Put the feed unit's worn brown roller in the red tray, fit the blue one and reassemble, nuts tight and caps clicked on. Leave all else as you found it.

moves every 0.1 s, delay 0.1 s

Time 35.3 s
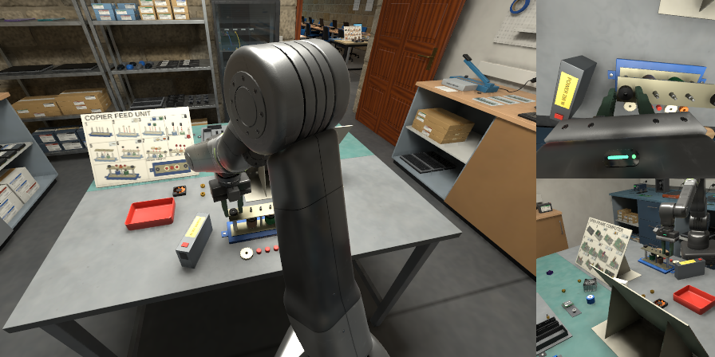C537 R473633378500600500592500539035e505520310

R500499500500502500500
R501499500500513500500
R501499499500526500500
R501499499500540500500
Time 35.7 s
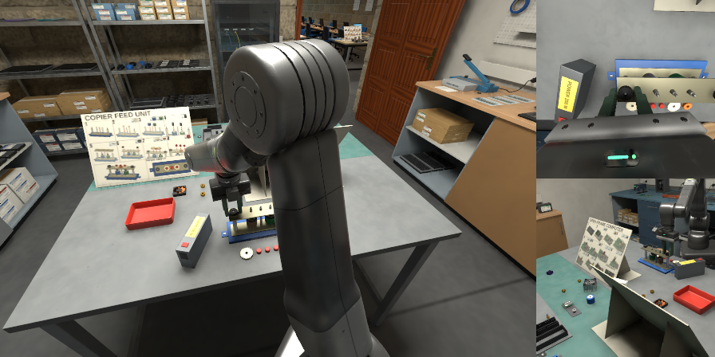C537 R473633378500600500596500527031e505520310

R501500499500552500500
R501500500500557500500
R500500500500558500500
R500499499500558500500
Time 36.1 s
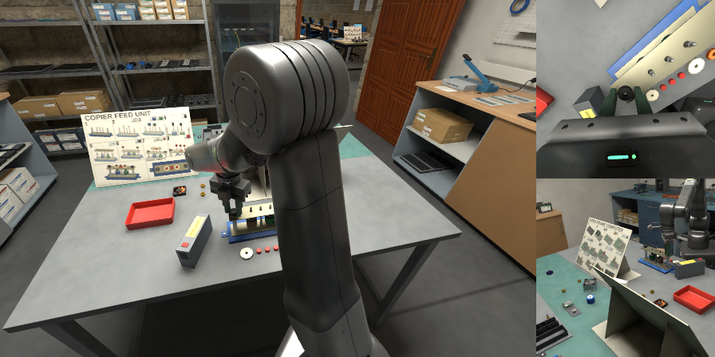C537 R473633378500600500587500451031e505520310

R501499499500558500500
R501499499500559500500
R501500500500559500500
R500500500500558500500
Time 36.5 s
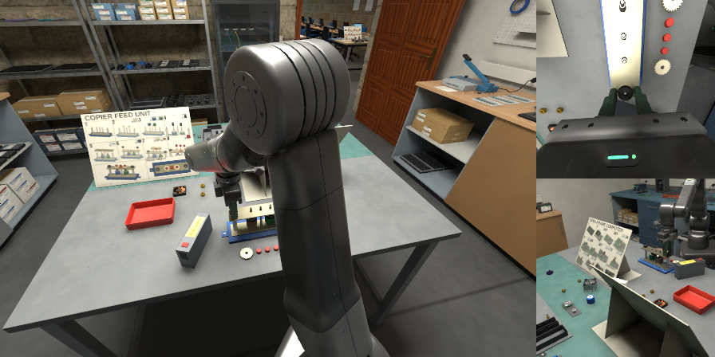C537 R473633378500600500517500401031e505520310

R501500499500558500500
R501499499500558500500
R501499499500558500500
R500499500500558500500
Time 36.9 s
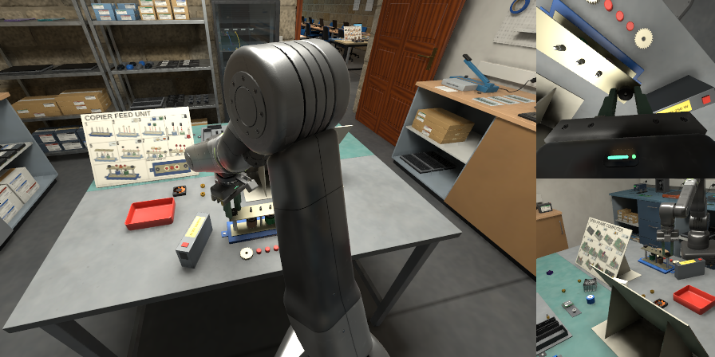C537 R473633378500600500434500424031e505520310

R500500500500558500500
R501500499500558500500
R501499499500558500500
R501499499500559501500
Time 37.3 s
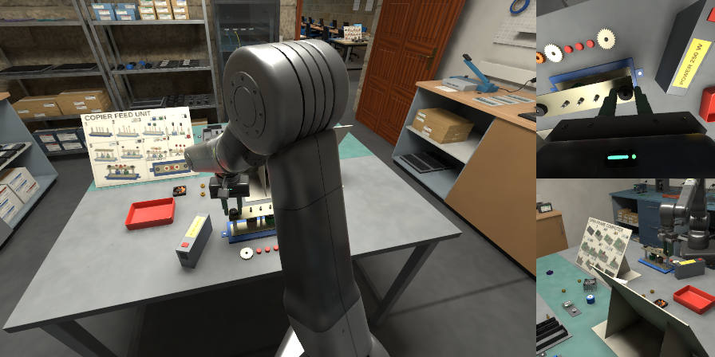C537 R473633378500600500400500503031e505520310

R501500500500559501500
R501500500500558500500
R500499499500558500500
R500499499500558500500
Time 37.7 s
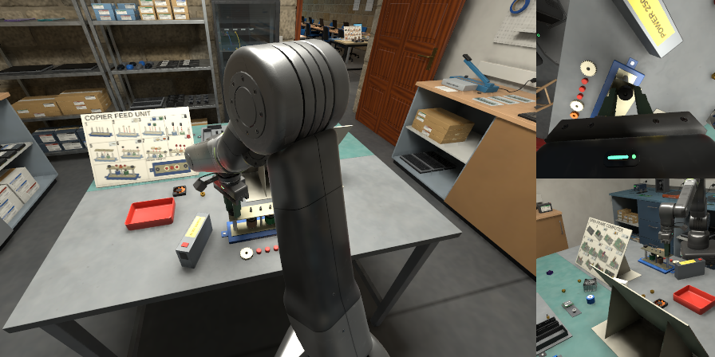C537 R473633378500600500439500579031e505520310

R501499499500558500500
R501500500500558500500
R501500500500556500500
R501499499500546500500
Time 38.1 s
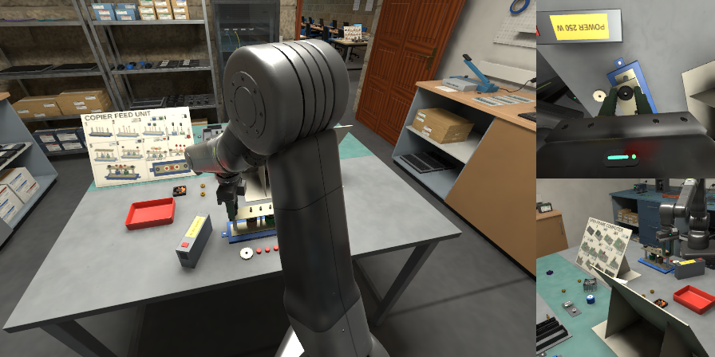C537 R473633378500600500522500597031e505520310

R501499499500534500469
R501499499501520500500
R500500500501509500500
hold
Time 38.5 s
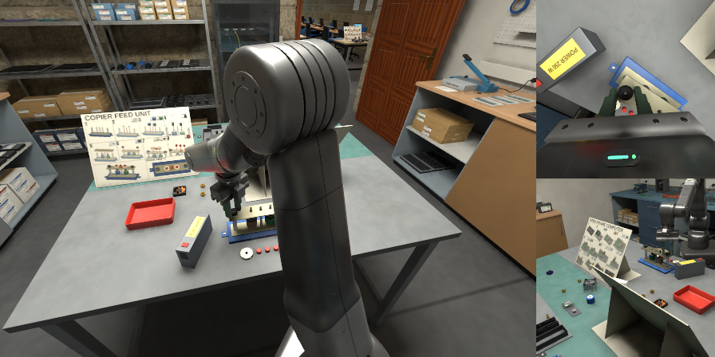C537 R473633378500600500562500579031e505520310

hold
hold
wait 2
R501499499500488500500
R501499499500473500500
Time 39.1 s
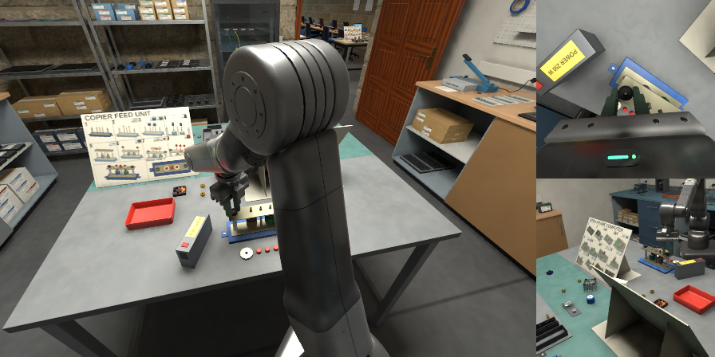C537 R473633378500600500561500579025e505520310

R501499499500458500500
R501499499500448500500
R501499499500443500500
R501499499500441500500
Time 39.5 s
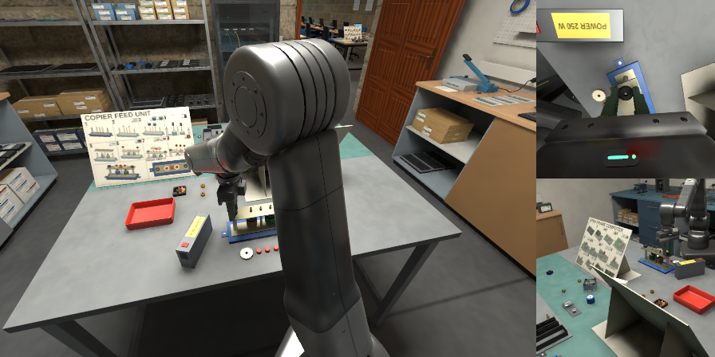C537 R473633378500600500498500600025e505520310

R501499499500441500500
R501499500500441500500
R501499500500441500500
R501499500500442500500
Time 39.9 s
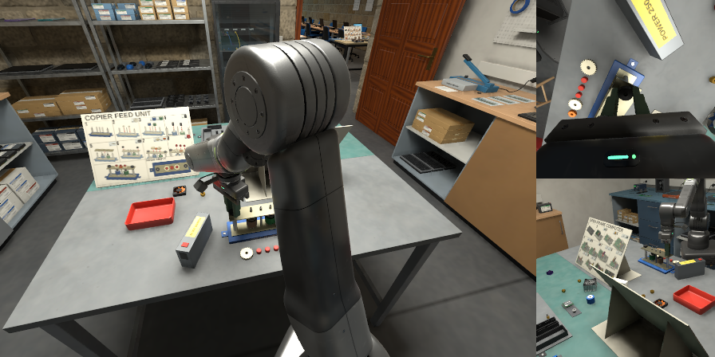C537 R473633378500600500421500561025e505520310

R501499500500442500500
R501499500500441500500
R501499500500441500500
R501499500500441500500
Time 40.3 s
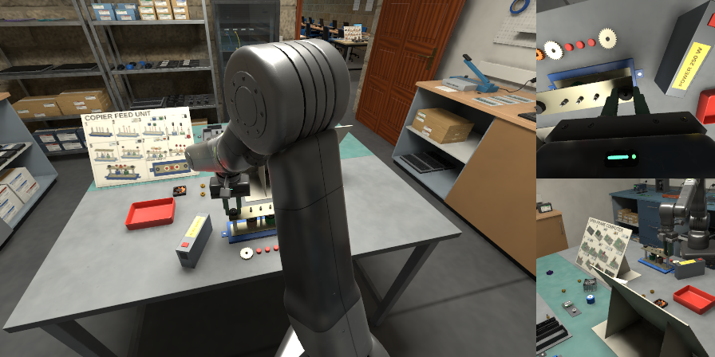C537 R473633378500600500403500477025e505520310

R500499500500441500500
R500499500500441500500
R500499500500441500500
R500499500500441500500
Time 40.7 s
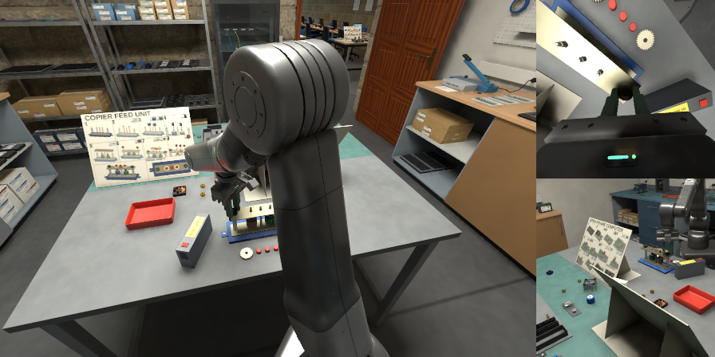C537 R473633378500600500457500409025e505520310

R500499499500442500500
R500499499500442500500
R500499499500441500500
R500499499500441500500
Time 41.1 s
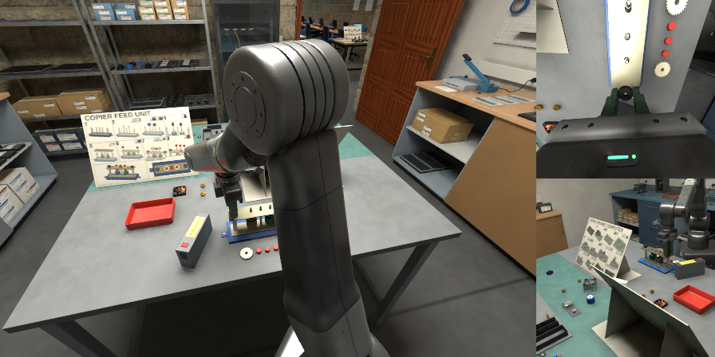C537 R473633378500600500543500410025e505520310

R500499499500441500500
R501499499500441500500
R501499499500441500500
R501499499500443500500
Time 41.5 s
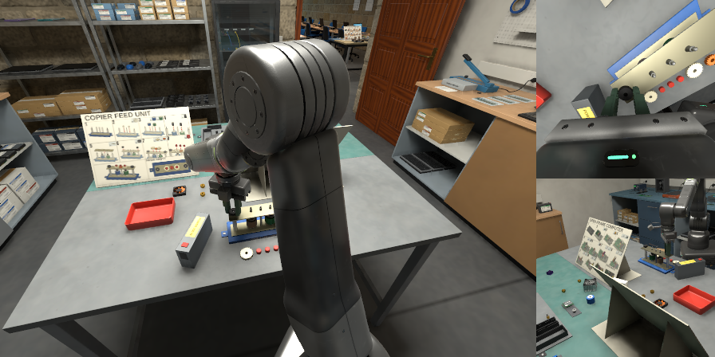C537 R473633378500600500597500478025e505520310

R501499499500454500500
R501499499500467500510
R501499499500482500506
hold
